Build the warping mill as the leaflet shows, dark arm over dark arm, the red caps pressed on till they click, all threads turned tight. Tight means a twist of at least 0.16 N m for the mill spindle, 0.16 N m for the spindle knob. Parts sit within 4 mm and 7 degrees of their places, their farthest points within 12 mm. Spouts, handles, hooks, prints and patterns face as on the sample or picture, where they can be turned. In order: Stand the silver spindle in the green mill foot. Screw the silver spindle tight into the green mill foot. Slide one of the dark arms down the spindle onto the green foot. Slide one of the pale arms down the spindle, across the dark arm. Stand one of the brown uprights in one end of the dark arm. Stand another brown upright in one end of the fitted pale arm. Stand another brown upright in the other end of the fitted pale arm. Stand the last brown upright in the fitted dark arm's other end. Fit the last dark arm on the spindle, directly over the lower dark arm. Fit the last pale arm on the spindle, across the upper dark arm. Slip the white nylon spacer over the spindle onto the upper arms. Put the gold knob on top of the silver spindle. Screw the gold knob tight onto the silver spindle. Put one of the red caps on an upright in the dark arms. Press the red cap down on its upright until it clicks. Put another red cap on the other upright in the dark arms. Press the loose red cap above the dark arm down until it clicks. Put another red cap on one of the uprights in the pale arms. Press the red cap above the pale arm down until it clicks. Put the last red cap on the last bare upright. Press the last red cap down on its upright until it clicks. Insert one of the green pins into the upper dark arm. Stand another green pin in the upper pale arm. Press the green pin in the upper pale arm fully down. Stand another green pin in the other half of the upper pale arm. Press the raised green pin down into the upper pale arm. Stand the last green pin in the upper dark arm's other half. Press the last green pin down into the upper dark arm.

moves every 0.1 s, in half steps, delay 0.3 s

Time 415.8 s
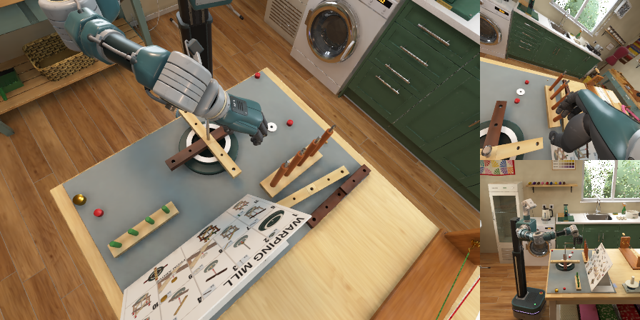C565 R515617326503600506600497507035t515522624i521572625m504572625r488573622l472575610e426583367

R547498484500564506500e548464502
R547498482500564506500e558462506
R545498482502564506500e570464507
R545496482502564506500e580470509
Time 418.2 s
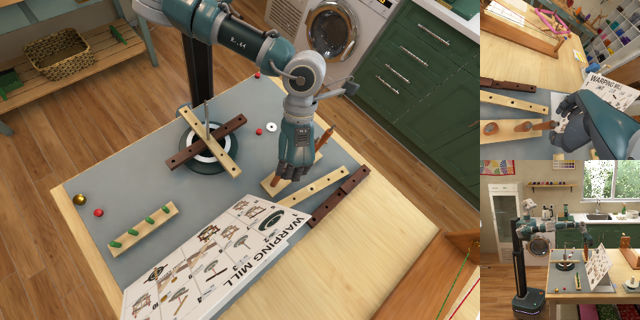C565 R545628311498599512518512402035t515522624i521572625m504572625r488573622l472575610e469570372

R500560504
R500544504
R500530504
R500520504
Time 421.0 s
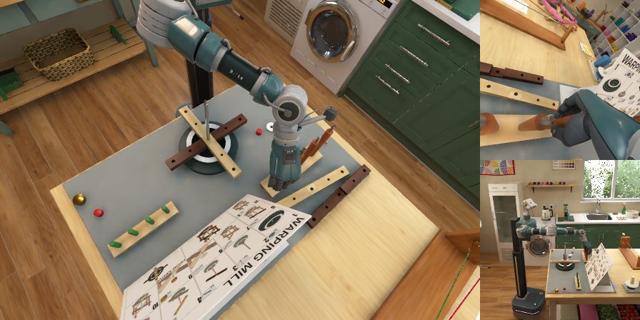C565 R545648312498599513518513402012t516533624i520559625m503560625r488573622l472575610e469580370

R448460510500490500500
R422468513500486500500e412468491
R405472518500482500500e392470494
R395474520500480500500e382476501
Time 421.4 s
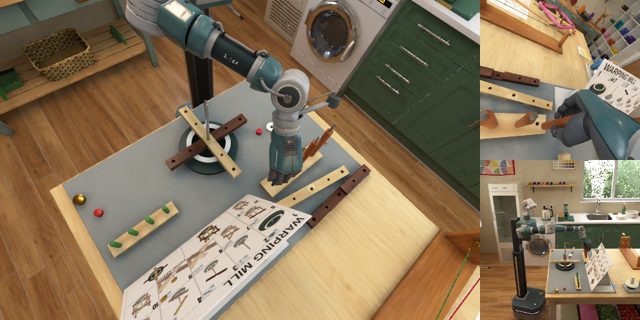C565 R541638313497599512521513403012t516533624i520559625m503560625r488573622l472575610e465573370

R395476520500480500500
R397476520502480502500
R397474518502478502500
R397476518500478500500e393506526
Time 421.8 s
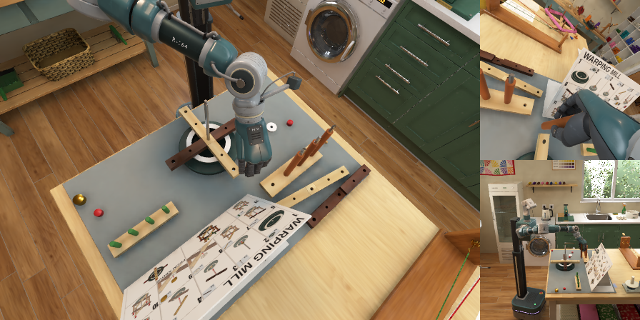C565 R520632316496599511534512407012t516533624i520559625m503559625r488573622l472575610e442566369

R395476518500480500500e397508532
R397474520500480502500
R399476520502480502500
R405486518502482500500
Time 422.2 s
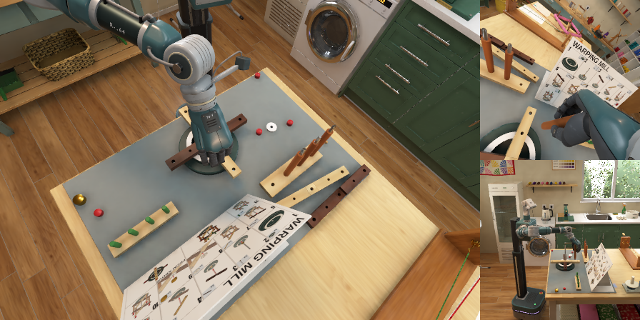C565 R497627319495599511548512413012t516533624i520559625m503559625r488573622l472575610e417566374

R417500515502484500500
R438524512500488502500
R462546509500492502500e469526517
R482550505e484516509
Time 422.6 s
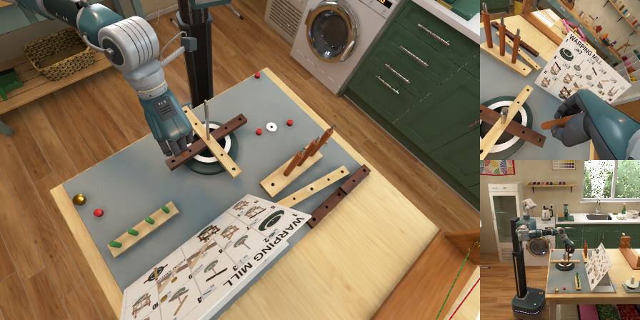C565 R475623322493599510560512421012t516533624i520559625m503559625r488573622l472575610e397571382

R494542502500498500500
R500524504
hold
hold
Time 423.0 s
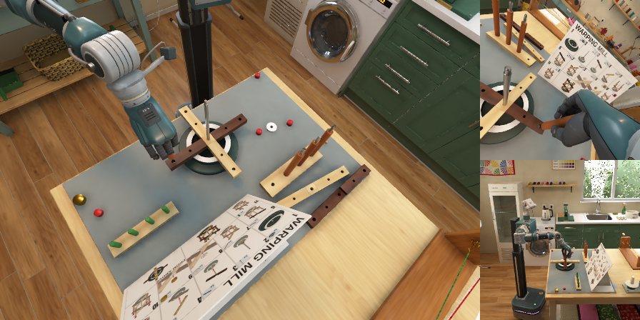C565 R467632324492599510564513424012t516533624i520559625m503559625r488573622l472575610e389576386

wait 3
R502496502
hold
R502498502
hold
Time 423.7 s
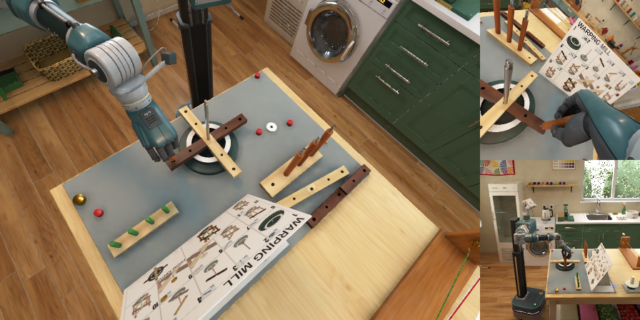C565 R467634324492599510564513424012t516533624i520559625m503559625r488573622l472575610e389577386

hold
R500506504
R500512504500502498500
R500512504
R502510504
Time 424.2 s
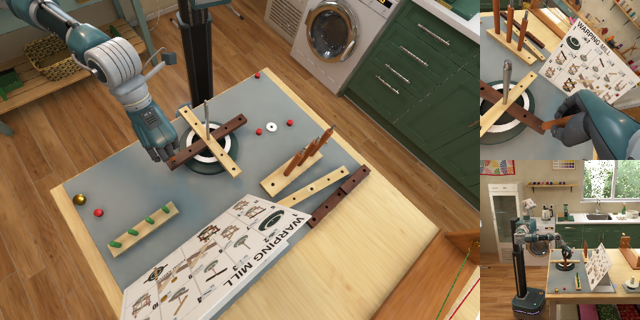C565 R467634323492599510564513424012t516533624i520559625m503559625r488573622l472575610e389577386

R502510504
R502512504
R500516502
R500516502
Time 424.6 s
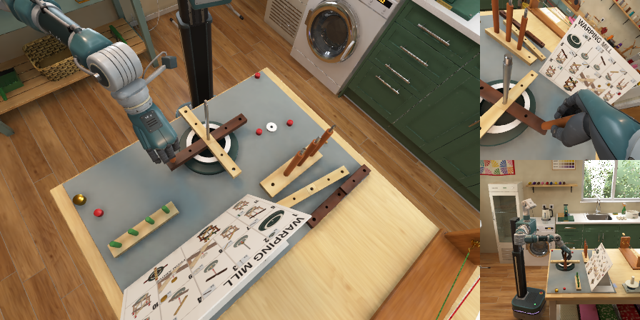C565 R467637324493599510564512424012t516533624i520559625m503559625r488573622l472575610e388578386

R500512502
hold
hold
hold
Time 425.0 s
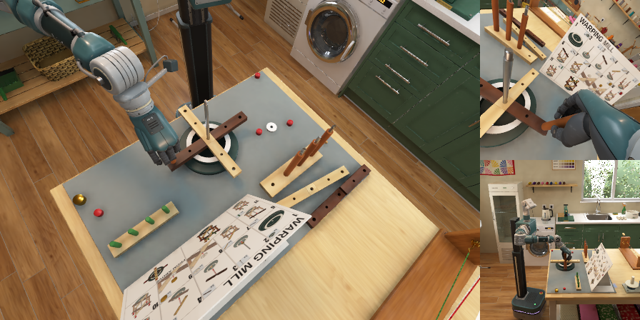C565 R467639324493599510564512424011t516532624i520558625m503559625r488573622l472575610e389579386

R500514504
R500522504
R498526504
R498524504
R498518504
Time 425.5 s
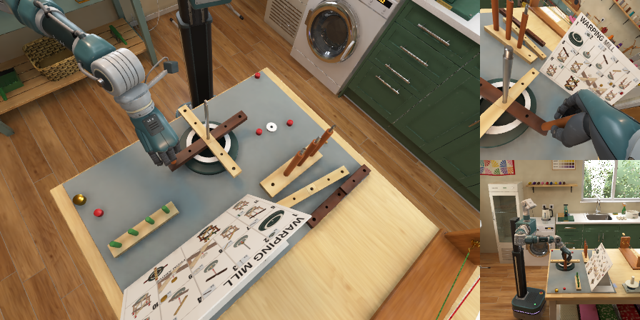C565 R468640323493599510564512424011t516532624i520558624m503559624r488573622l472575610e389579386

hold
R500508504t496505500i501503502m501503503
R500500504500500502500t496508500i502503502m502504503
R500492504t496510499m502505503
R500488504t496513498i500500499
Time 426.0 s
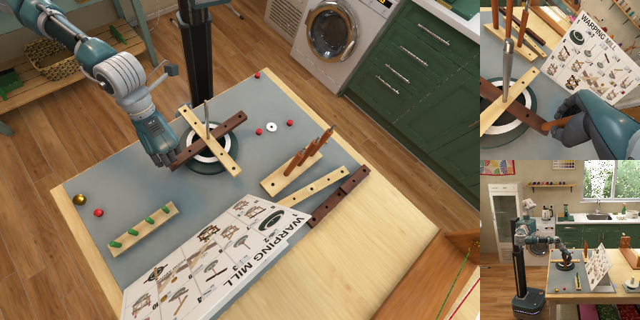C565 R468642323494599510564511424012t516531624i520558624m503558624r488573622l472575610e389580386

R500490504t497512496i499499499m500497499
Rt497509496i498497498m499493497
hold
Rt497499499i500498500
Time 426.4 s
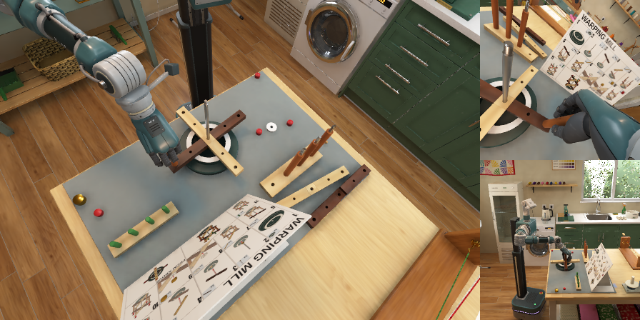C565 R467641323493599510563512424013t514535625i522561626m505565628r488573622l472575610e389580386

Rt497499498i500497500
R502498500502500502500i501495500
R504496498506500504500t498503497
R508496496508500504500t500507497
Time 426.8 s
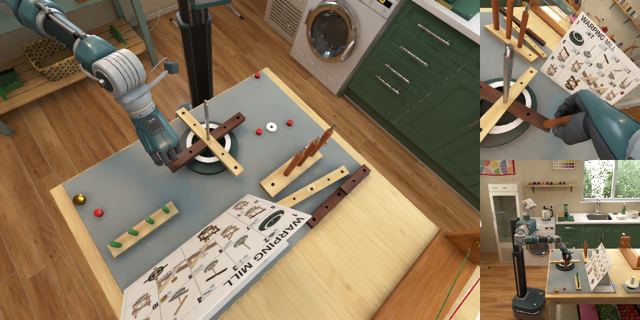C565 R468640324493599510564512424013t513534625i521561625m504564627r488573622l472575610e389580386

R508496496506500504500t501512498i499500500e518488489
hold
hold
hold
